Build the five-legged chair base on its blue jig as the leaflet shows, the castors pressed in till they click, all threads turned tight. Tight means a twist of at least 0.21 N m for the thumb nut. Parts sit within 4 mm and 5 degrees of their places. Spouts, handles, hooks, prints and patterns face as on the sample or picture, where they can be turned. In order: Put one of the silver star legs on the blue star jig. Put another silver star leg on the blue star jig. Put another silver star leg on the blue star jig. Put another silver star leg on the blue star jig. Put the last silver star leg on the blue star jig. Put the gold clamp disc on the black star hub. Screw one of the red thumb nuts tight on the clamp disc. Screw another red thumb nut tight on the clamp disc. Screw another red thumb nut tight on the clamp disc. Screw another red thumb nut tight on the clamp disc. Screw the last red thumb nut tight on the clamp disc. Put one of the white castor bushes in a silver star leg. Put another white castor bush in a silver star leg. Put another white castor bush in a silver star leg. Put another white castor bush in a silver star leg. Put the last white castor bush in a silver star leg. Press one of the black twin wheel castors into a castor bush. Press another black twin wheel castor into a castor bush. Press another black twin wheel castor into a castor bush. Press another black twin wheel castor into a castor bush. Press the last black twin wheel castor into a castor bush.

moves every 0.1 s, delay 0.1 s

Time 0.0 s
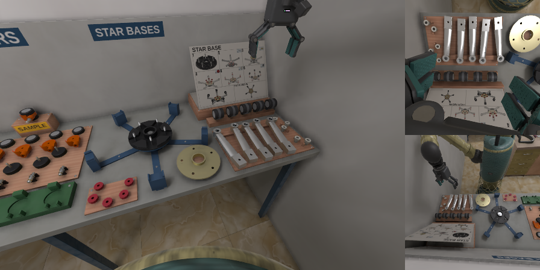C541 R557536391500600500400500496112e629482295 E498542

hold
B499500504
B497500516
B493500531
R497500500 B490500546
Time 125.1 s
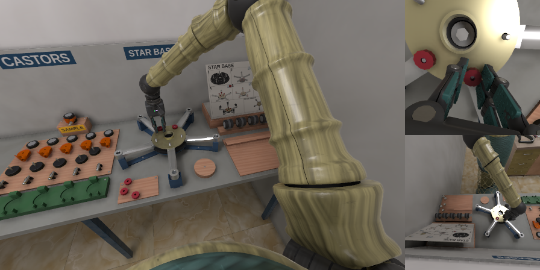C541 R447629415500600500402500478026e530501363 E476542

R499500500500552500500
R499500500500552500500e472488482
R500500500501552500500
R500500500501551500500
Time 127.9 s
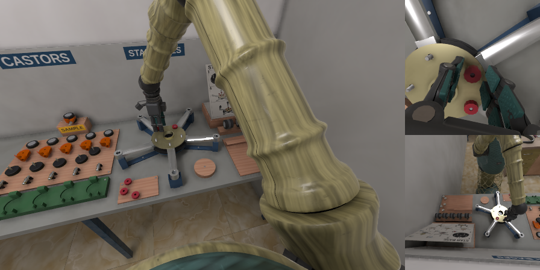C541 R447627414501600499491501600040e503490344 E476542

R500501501500449500500
R500500500499449500500e532510521
R500500499499449500500
R500500500499449500500e530513520
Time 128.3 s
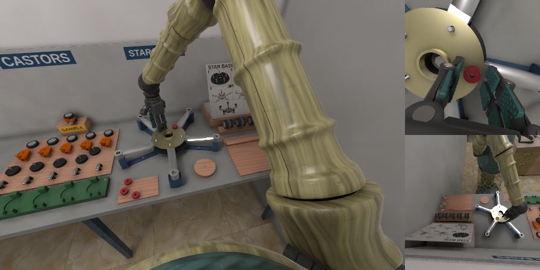C541 R447627415501600499422501563040e517493353 E476542

R499500499499449500500
R499500500500448501500e528516518
R500500500500448501500
R501500500500449500500e524517516
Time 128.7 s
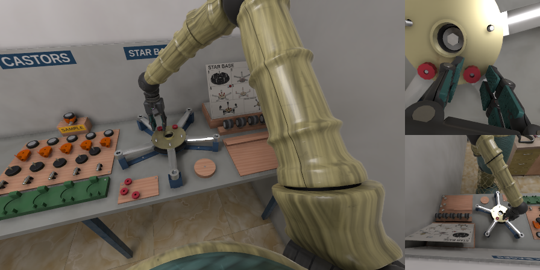C541 R447627415500600500402500478040e532501363 E476542

R499500499500449500500
R499500499499449500500e521520515
R500500500499449500500
R500500500500448500500e519519513
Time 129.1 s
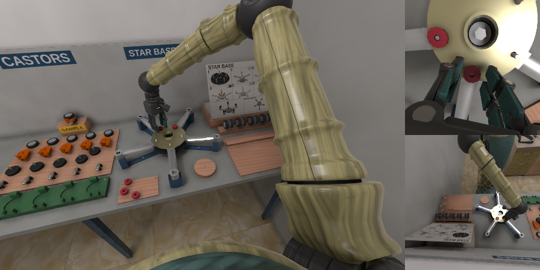C541 R447626415500600499438500421040e539507368 E476542

R499500499500448500500
R500500499500448500500
R500501500499449501500e515520510
R500500500499449501500
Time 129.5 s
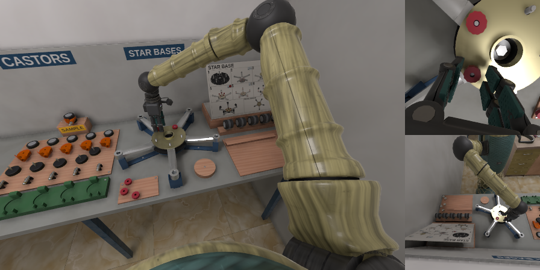C541 R447626415501600500523499403040e548518374 E476542

R500500500500449500500e512519509
R499499499500449500500
R500500499500449500500
R500500500500449500500e509516506
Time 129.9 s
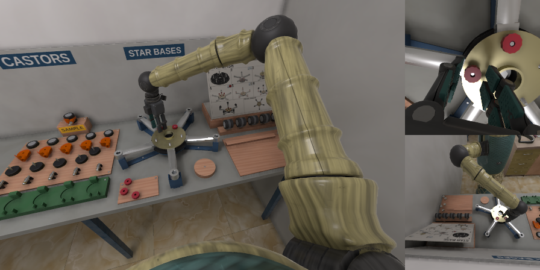C541 R447626415500600499580499440040e551524377 E476542

R499500499499448500500
R500500500499448501500e508516506
R499500500500448501500
R500500499500448500500e506513504
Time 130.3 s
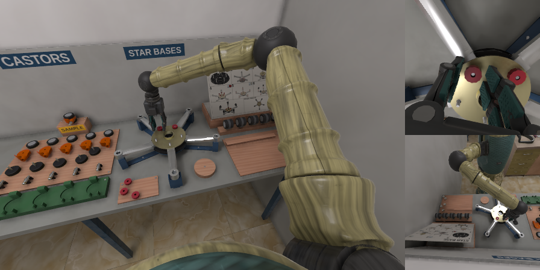C541 R447626415500600499597500524040e555531379 E476542

R500500499500449500500
R500503500500456500500e505514504
R500506500500470501500
R499507499500483501500
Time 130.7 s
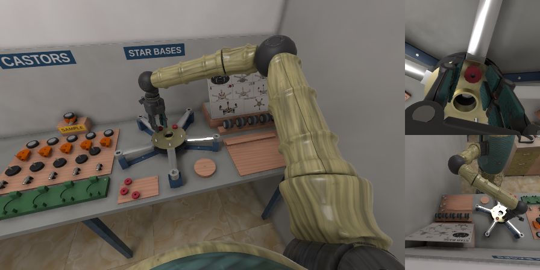C541 R447627415500600499558500581040e558537381 E476542

R500503500
R500501499500499500500
hold
R500500500500500500477
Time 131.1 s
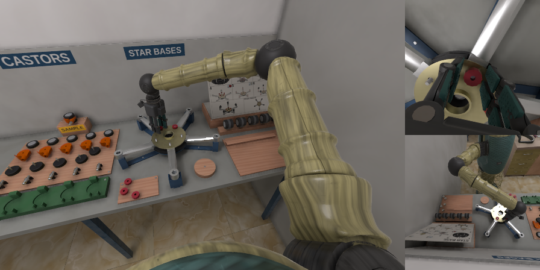C541 R447628415500600500550501587040e558538381 E476542

hold
hold
hold
hold
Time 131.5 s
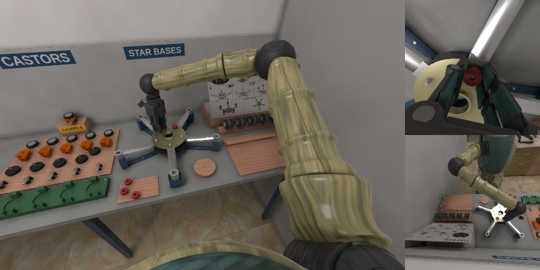C541 R447628415500600500550501587026e558538381 E476542

hold
R499499499500512500500
R499499499500532500500e496492498
R499500499500546500500e495490497
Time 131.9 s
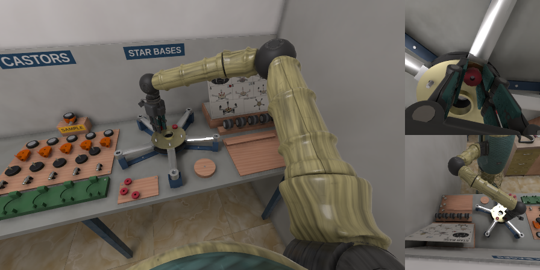C541 R447628415500600499562501578026e557537381 E476542

R499500499500551500500e495489497
R499500499500552500500
R499500499500551500500e493487496
R499500499500551499500
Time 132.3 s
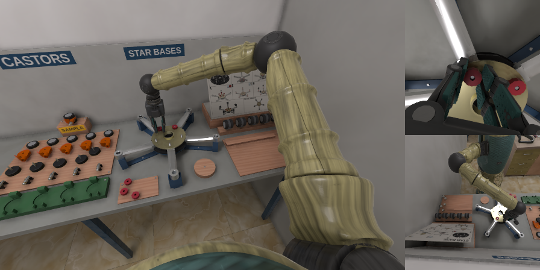C541 R447629415499600500599501513026e555532380 E476542

R499500499500551500500e492487495
R499500499500551500500
R499500499500551500500e491485494
R499500499500552500500
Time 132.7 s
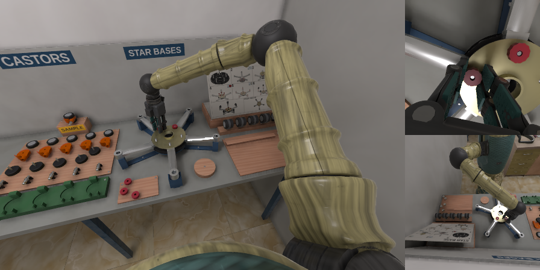C541 R447628415500600500579500439026e552525377 E476542

R499500499500553500500e489484493
R499500499500553500500
R499500499500553500500e486482491
R499500499500554500500
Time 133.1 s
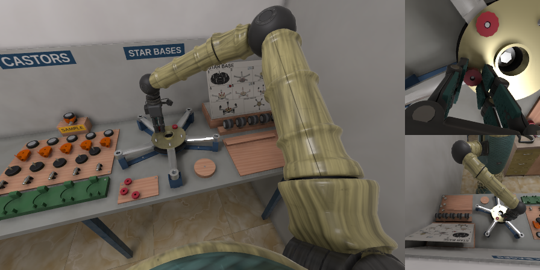C541 R447629415500600500510500401026e547518374 E476542

R499500499500554500500e484482490
R499500499500554500500
R499500499500553500500e481481487
R500500499500554500500
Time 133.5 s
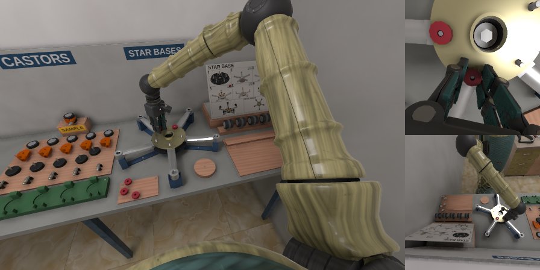C541 R447629415500600500427500432026e538508368 E476542

R500500499500554500500e478481485
R500500499500554500500
R500500500500554500500e475483483
R500500500500555500500
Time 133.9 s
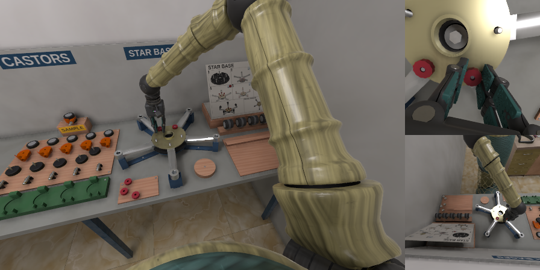C541 R447629415500600500400500508026e527500361 E476542

R500499500500554500500e473485481
R500499499500553500500
R500499500501554500500e471487480
R500499500501554500500
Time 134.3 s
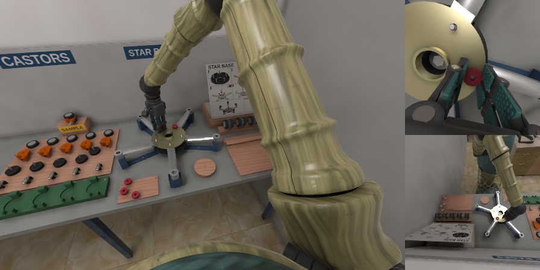C541 R447629415500600500439500579026e515494353 E476542

R500499500500554500500
R500499500501554500500e468493478
R500499500501554500500
R500499500501553500500
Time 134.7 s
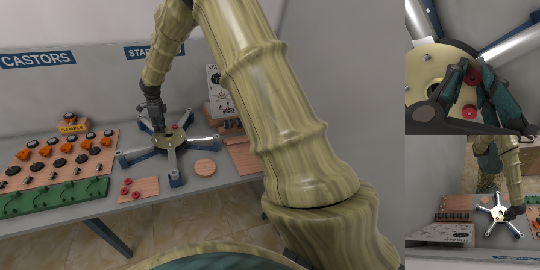C541 R447629415500600499508501600026e505491346 E476542

R500499500501553500500e467499478
R500499500501549500500
R500499500501530500500
R500499500501510500500
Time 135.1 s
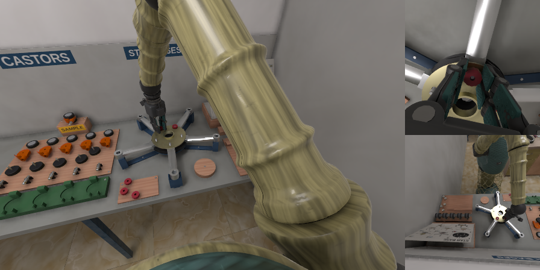C541 R447629415500600499574501568026e491491337 E476542

hold
hold
R500499500500500500514
hold
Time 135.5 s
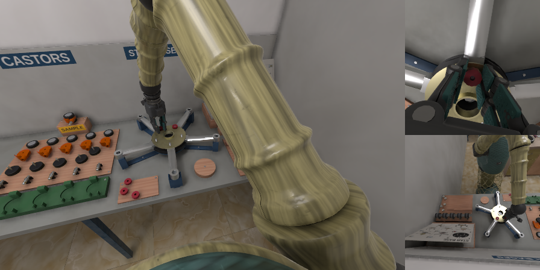C541 R447630415500600499576501565026e489491336 E476542

hold
hold
R500498499500496499500
R500494499500488499500
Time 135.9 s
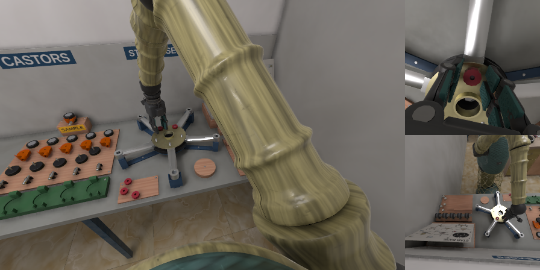C541 R447629415500600499576500565040e489491336 E476542

R500493500500475500500e518495509
R500496500499461500500e527497517
R501500500499452500500e530500520
R500501500500449500500
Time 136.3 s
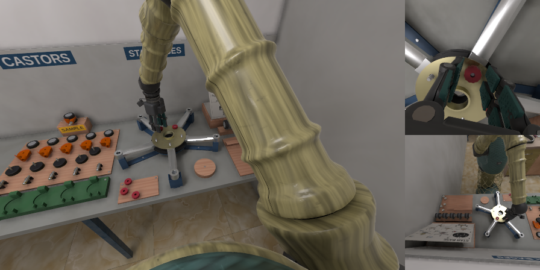C541 R447627415501600499538501592040e496490340 E476542

R499499500500449500500e532504521
R500499499500449500500
R501500500499449500500
R500501500499448500500e531510521
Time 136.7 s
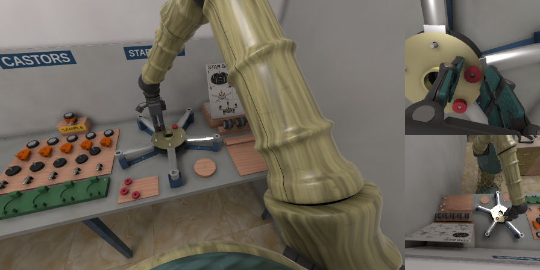C541 R447627414501600500461501592040e509491348 E476542

R499500500500448500500
R500500500500449500500e529512519
R500500499499449500500
R500500500499450500500
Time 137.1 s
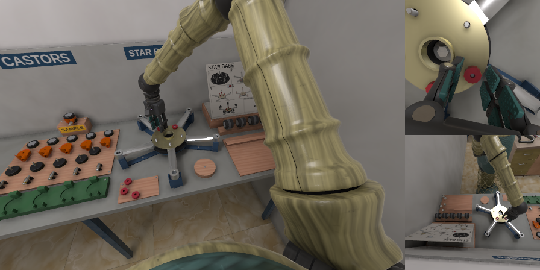C541 R447627415501600500407501536040e522496357 E476542

R500500500499449500500e526517518
R499500499500449500500
R500500500500449501500e524518516
R500500499499449500500
